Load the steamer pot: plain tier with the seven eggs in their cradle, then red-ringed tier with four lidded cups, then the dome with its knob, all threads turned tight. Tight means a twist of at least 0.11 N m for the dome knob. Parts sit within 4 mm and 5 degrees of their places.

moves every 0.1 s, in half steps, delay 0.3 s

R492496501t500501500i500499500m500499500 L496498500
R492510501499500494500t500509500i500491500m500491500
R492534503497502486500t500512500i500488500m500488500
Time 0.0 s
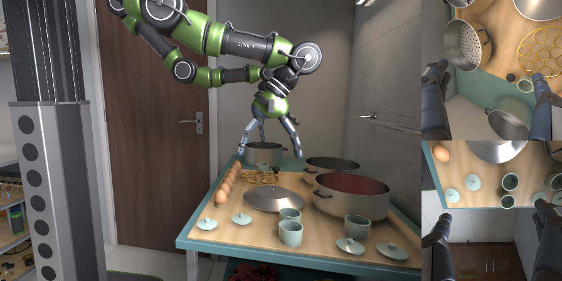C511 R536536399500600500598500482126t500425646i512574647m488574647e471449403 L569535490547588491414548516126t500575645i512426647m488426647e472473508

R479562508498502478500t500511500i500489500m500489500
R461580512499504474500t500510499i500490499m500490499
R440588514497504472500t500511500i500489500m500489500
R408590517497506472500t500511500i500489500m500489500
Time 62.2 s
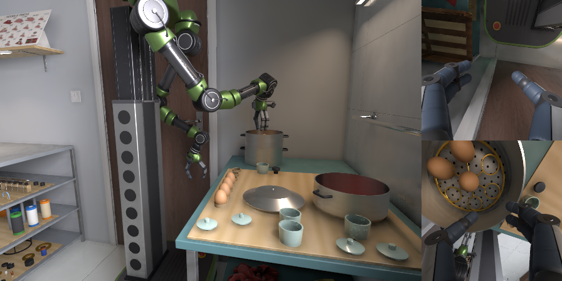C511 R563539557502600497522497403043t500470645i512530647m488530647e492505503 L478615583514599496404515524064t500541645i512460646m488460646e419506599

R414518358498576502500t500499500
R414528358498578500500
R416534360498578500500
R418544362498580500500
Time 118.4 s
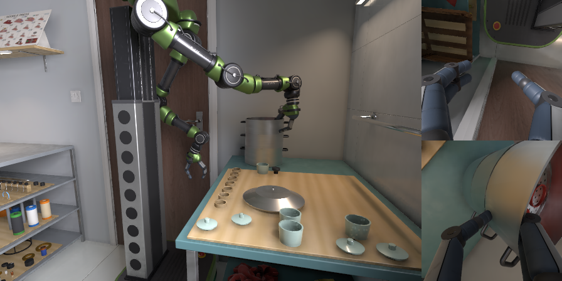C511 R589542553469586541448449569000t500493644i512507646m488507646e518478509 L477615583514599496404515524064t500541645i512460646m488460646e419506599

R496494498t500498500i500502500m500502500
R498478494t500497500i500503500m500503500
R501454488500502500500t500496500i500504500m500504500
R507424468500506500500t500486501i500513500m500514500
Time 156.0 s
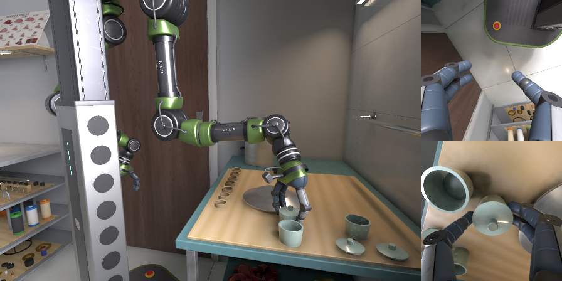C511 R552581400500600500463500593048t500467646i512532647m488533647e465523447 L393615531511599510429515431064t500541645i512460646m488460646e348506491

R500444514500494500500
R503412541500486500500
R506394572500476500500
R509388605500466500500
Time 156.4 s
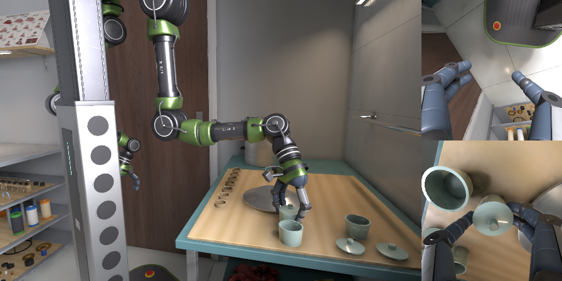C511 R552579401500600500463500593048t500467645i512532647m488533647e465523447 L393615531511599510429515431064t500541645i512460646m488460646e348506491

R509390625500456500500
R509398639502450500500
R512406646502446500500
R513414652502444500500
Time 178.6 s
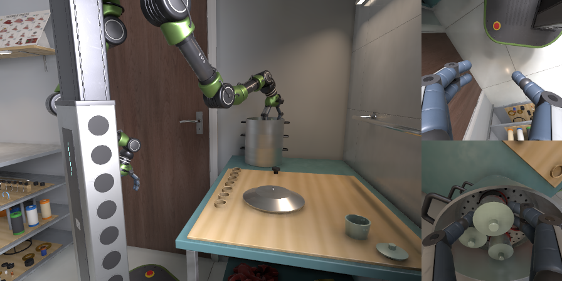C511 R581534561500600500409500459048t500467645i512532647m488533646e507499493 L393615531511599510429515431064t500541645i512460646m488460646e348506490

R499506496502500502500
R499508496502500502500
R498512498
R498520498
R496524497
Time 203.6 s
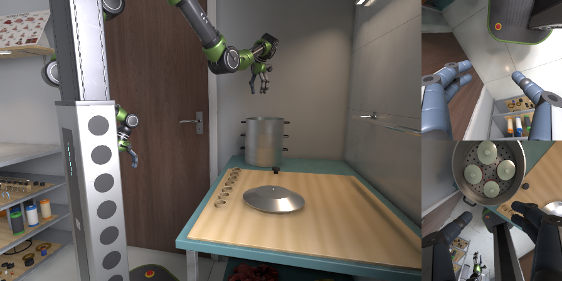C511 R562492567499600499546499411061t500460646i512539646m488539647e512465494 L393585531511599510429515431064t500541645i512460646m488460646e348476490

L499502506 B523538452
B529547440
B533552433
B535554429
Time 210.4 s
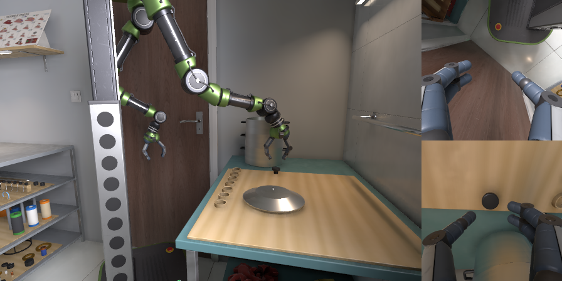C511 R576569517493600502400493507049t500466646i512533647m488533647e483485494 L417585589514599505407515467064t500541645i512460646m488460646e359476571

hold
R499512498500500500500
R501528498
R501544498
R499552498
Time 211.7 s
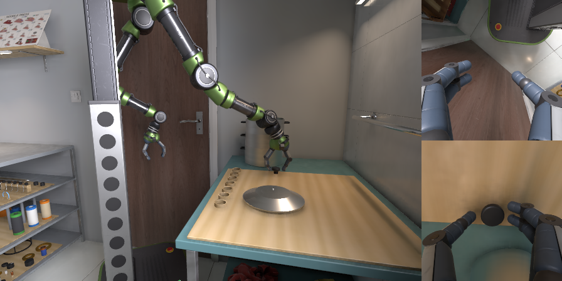C511 R576583516493600500400493504049t500466646i512533647m488533647e492480497 L417585589514599505407515467064t500541645i512460646m488460646e359476571

Rt500505500m500495500
Rt500505500i500495500m500495500
Rt500505500i500495500m500495500
Rt500505500i500495500m500495500
Rt500505500i500495500m500495500
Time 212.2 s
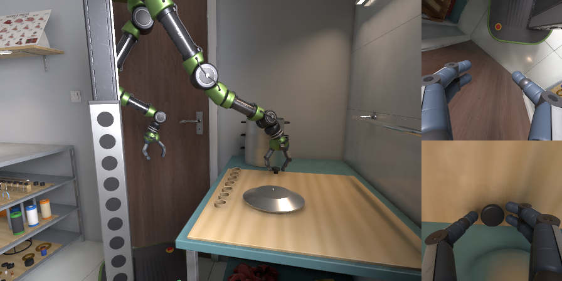C511 R576583516493600500400493504040t500471646i512528647m488528647e492480497 L417585589514599505407515467064t500541645i512460646m488460646e359476571

Rt500505500i500495500m500495500
Rt500500499i500495500m500500499
Rt500502500i500499500m500498500
Rt500510497i500494498m500492498
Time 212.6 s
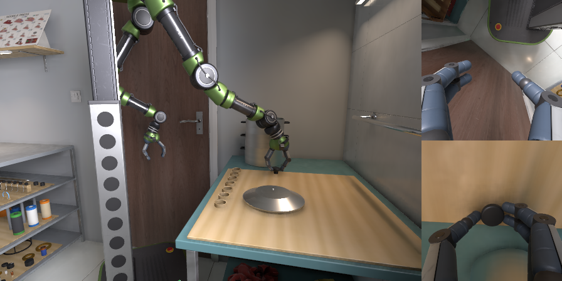C511 R576583516493600500400493504031t500475646i512523647m488524647e492480497 L417585589514599505407515467064t500541645i512460646m488460646e359476571

Rt500518494i500489496m500487496
R498494499
R496478493m500487496
R493460481500502500500i500489496
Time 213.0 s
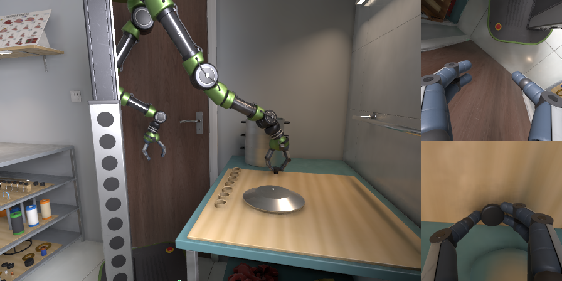C511 R576583516493600500400493504029t500476646i512521647m488523647e492480497 L417585589514599505407515467064t500541645i512460646m488460646e359476571

R483444453500506500500i500488496m500486496
R473438422500512500500t500516494
R462442390500516500500t500517494i500487496m500485496
R454446369500520500500t500519493i500485495m500483495
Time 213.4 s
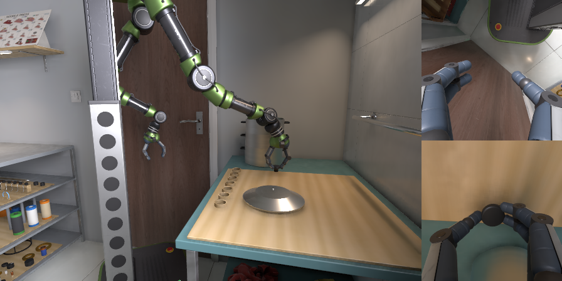C511 R575579515493600500400493505027t500477645i512521646m488523647e489482495 L417585590514599505407515467064t500541645i512460646m488460646e359476571

R451454356500522500500t500521492i500484494m500482494
R450460352500526500500
R449468350498526501500
R449472350499528502500
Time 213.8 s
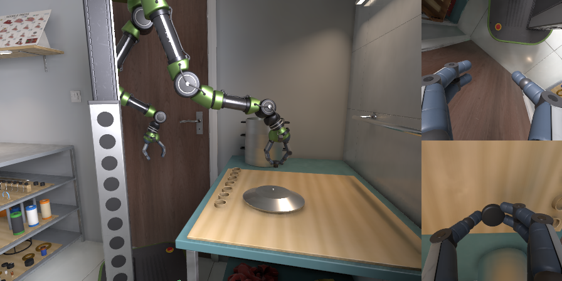C511 R568568493494600502402493516027t500478645i512521646m488523647e472489486 L417585589514599505407515467064t500541645i512460646m488460646e359476571

R449478350499530502500
R449484350498530501500
R454496359498528501500
R458506375498526501500
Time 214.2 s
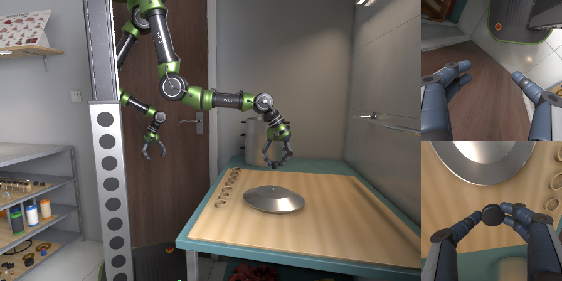C511 R560563468494600503406493532027t500478645i512521646m488523647e463491481 L417585589514599505407515467064t500541645i512460646m488460646e359476571

R468520405498520501500
R479526437498514501500
R489522468
hold
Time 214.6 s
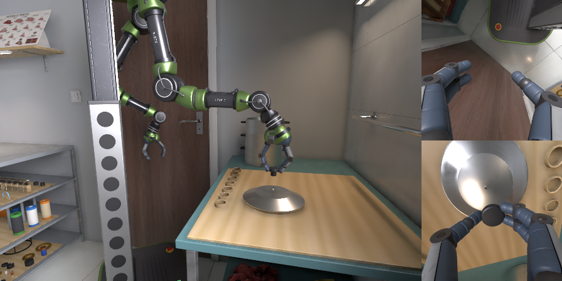C511 R553563447494600504411493545027t500478645i512521646m488523647e460491479 L417585589514599505407515467064t500541645i512460646m488460646e359476571

R498502499
hold
hold
hold
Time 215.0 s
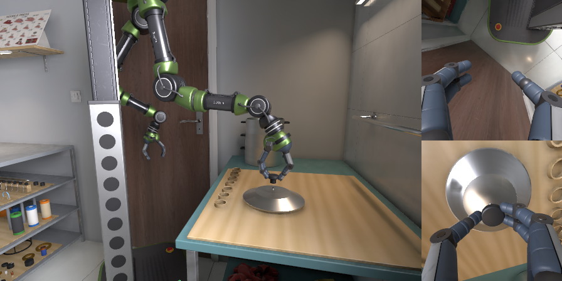C511 R552566441494600504413493549027t500478645i512521646m488523647e461491478 L417585589514599505407515467064t500541645i512460646m488460646e359476571

hold
R501500502
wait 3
R498510501
R500522500
R500530500
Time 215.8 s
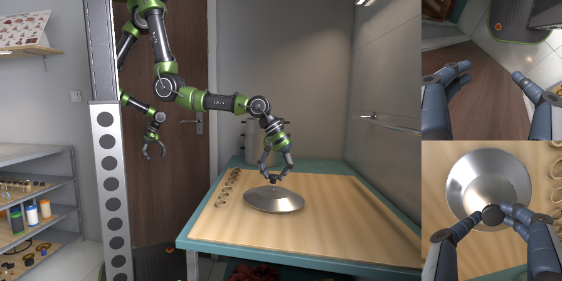C511 R552566442494600503413493549027t500478645i512521646m488523647e461491478 L417585589514599505407515467064t500541645i512460646m488460646e359476571

R500528500
R501520502
hold
hold
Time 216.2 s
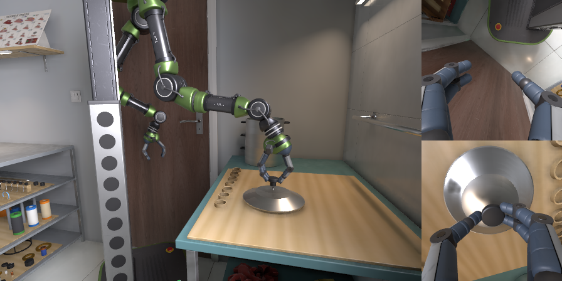C511 R552570442494600503413493549027t500478645i512521646m488523647e462491478 L417585589514599505407515467064t500541645i512460646m488460646e359476571

R498500501
hold
hold
R498500501500506500500
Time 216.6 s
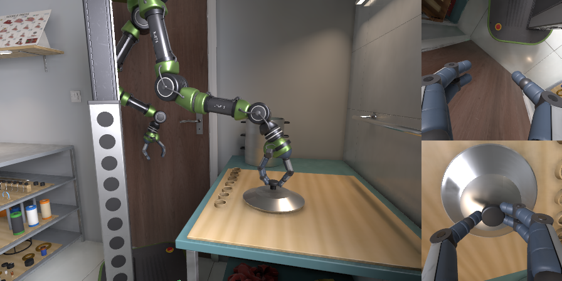C511 R552572442494600503413493549027t500478645i512521646m488523646e462491477 L417585589514599505407515467064t500541645i512460646m488460646e359476571

R498500501500514500500
R498500501500532500500
R498500501500552500500
R496500501500582500500
R496502501500608500500
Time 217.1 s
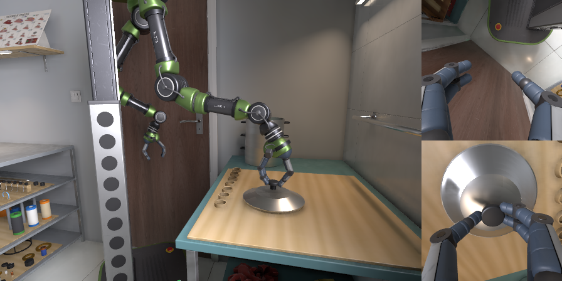C511 R552572442494600504416493553027t500478645i512521646m488523646e463491477 L417585589514599505407515467064t500541645i512460646m488460646e359476571

R496502501498628501500
R498500501498638501500
R498500501498644501500
R498500501498646501500
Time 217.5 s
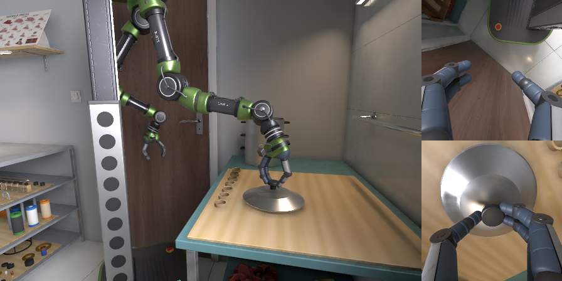C511 R551572442497600507451492587027t500478645i512521646m488523646e467490477 L417585589514599505407515467064t500541645i512460646m488460646e359476571

R498500501501646502500
R498500501501644502500
R498500501501644502500
R499500502501644502500
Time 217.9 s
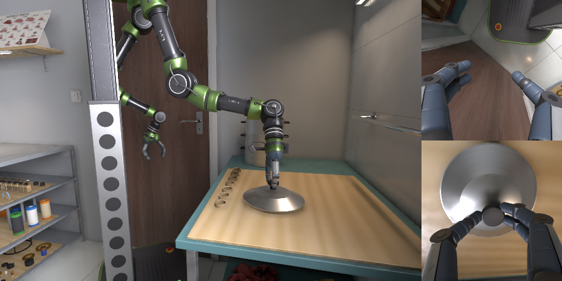C511 R551572442503600507522492597027t500478645i512521646m488523646e474488476 L417585589514599505407515467064t500541645i512460646m488460646e359476571

R499500502502646501500
R499500502502646501500
R499500502502646501500
R499500502502646501500
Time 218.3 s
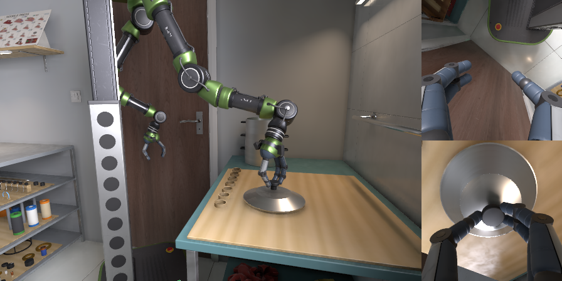C511 R551572442507600503587492548027t500478645i512521646m488523646e486483472 L417585589514599505407515467064t500541645i512460646m488460646e359476571

R499500502504646499500
R501500502504646499500t500520493m500481494
R498500501504646499500
R500502500502646499500
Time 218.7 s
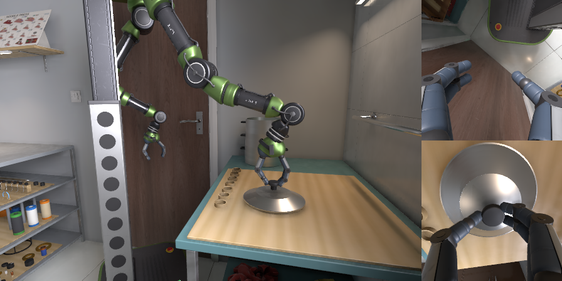C511 R552572442506600495589492455027t500478645i512521646m488523646e490480466 L417585589514599505407515467064t500541645i512460646m488460646e359476571

R501500502501646498500
R501500502501646498500
R501500502501646496500
R500502500501646496500
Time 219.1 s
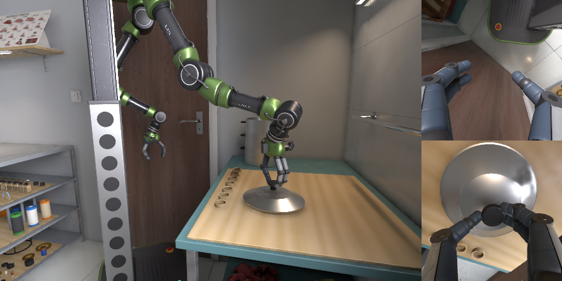C511 R552572442501600492525492403027t500478645i512521646m488523646e483483465 L417585589514599505407515467064t500541645i512460646m488460646e359476571

R500502500501646496500
R498502501501644496500
R498500501499640498500
R498500501499634498500
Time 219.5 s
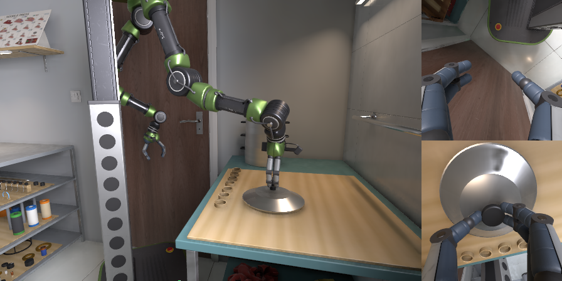C511 R552572442495600493443492418027t500478645i512521646m488523647e471488470 L417585589514599505407515467064t500541645i512460646m488460646e359476571

R501500502499620496500
R502500501498598494500
R502500501499568496500
R502500499498538499500
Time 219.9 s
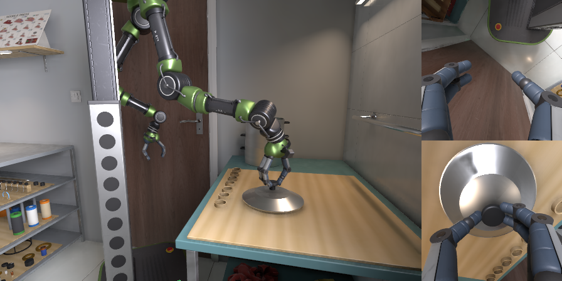C511 R552572442491600499403491476027t500478645i512521646m488523647e465490474 L417585589514599505407515467064t500541645i512460646m488460646e359476571

hold
R502500499498504499500
hold
hold
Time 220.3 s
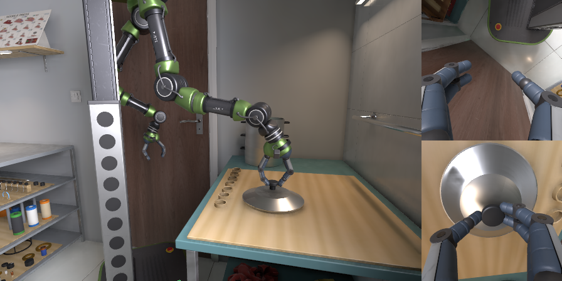C511 R552572442493600502403493523027t500478645i512521646m488523647e462491477 L417585589514599505407515467064t500541645i512460646m488460646e359476571

hold
Rt500510497i500492498m500490497
R499500502500498500500t500501500i500499500m500499500
Rt500499500i500501500m500501500
R499502502500492500500t500497500i500503500m500503500
R501502502500474500500t500497500i500504500m500504500
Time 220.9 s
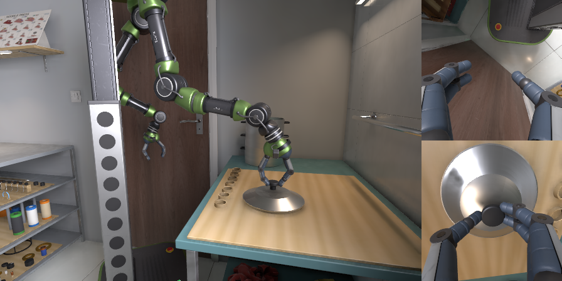C511 R552572442493600502403493525027t500478645i512521646m488523647e462491477 L417585589514599505407515467064t500541645i512460646m488460646e359476571

R499500502500450500500t500492500i500509500m500508500
R499498502500420500500t500490500i500509500
R499498502500394500500t500493500
R499498502502376499500
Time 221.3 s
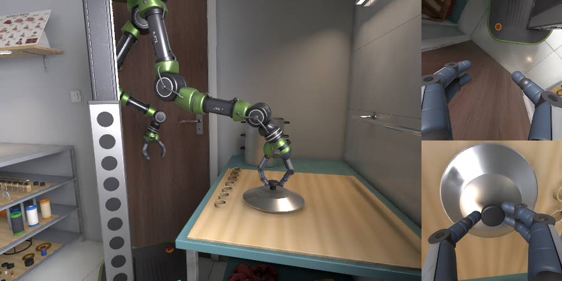C511 R552572442493600501402493516035t500474645i512525646m488527647e463491476 L417585589514599505407515467064t500541645i512460646m488460646e359476571

R500498500502368499500
R501498502502366499500
R501498502502364499500
R499498502502364499500
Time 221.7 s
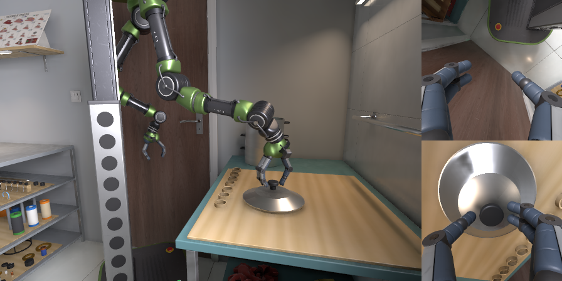C511 R552572442493600497410492456049t500466645i512533646m488533647e467490473 L417585589514599505407515467064t500541645i512460646m488460646e359476571

R496498501500364500500
R496498501500364500500
R496496501501364502500
R496496501501364502500
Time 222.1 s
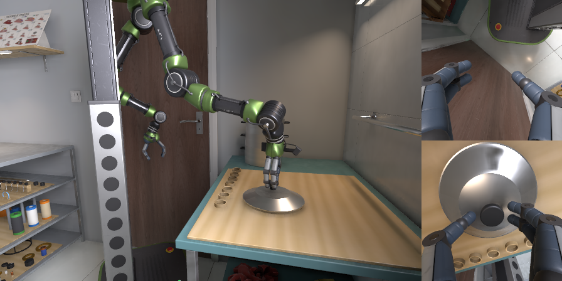C511 R552572442497600493460493409050t500466645i512533646m488533647e474487468 L417585589514599505407515467064t500541645i512460646m488460646e359476571

R496496499501366502500
R496498499499366502500
R496498499499366502500
R498498499499364502500
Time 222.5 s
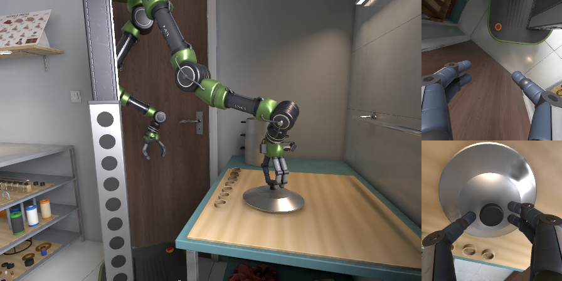C511 R552572442504600493538493408050t500466645i512533646m488533647e485482465 L417585589514599505407515467064t500541645i512460646m488460646e359476571

R498496499499364502500
R498496501498364501500
R498498501500364500500
R498498499500364500500
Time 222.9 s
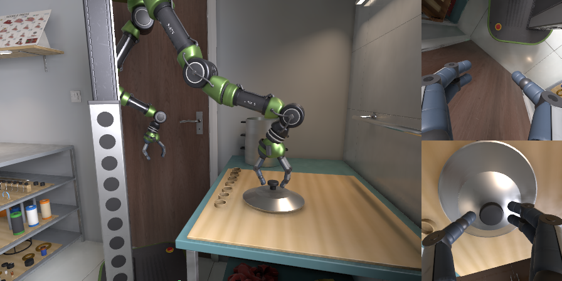C511 R551572442507600498596493472050t500466645i512533646m488533647e491480467 L417585589514599505407515467064t500541645i512460646m488460646e359476571

R498498499498364501500
R498498499498366501500
R500498500498366501500
R500498500500366500500
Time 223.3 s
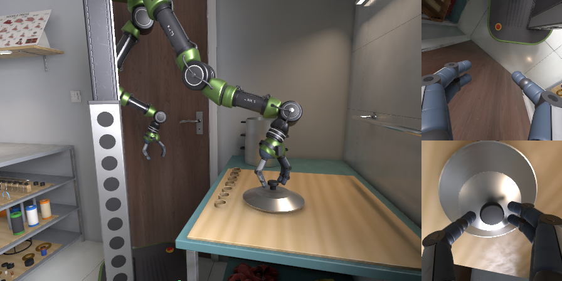C511 R552572442506600504586492550050t500466645i512533646m488533647e485483472 L417585589514599505407515467064t500541645i512460646m488460646e359476571

R501498502499364498500
R499498502499364498500
R499498502499366498500
R501498502499370498500
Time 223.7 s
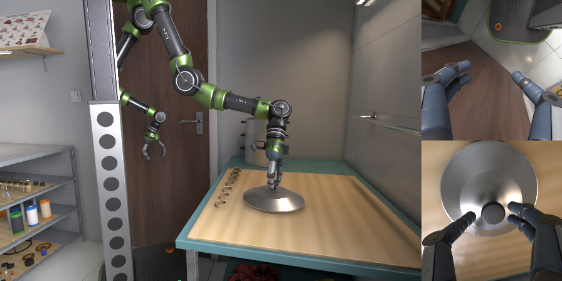C511 R552572441502600507534493594050t500466645i512533646m488533647e478487475 L417585589514599505407515467064t500541645i512460646m488460646e359476571

R501498502499374496500
R502498499499390496500
R500498500501408496500
R501498498501440498500
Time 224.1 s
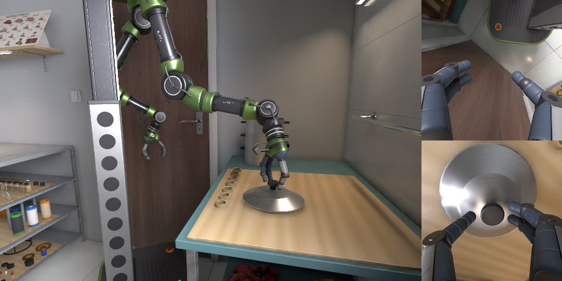C511 R552572442495600506448492585050t500466645i512533646m488533647e465490477 L417585589514599505407515467064t500541645i512460646m488460646e359476571

R500500500499468498500
hold
hold
R498498501
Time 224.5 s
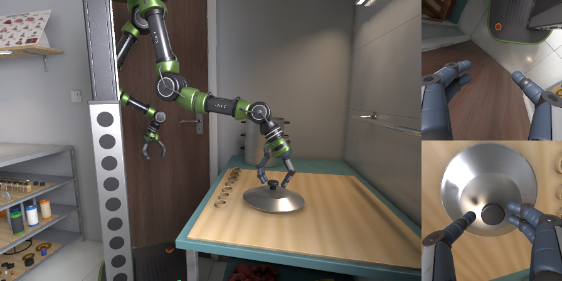C511 R552572442494600504415493551050t500466645i512533646m488533647e463491477 L417585589514599505407515467064t500541645i512460646m488460646e359476571

Rt500501500i500499500m500498500
Rt500505500i500495500m500495500
hold
Rt500505500i500495500m500495500
Rt500505500i500495500m500495500
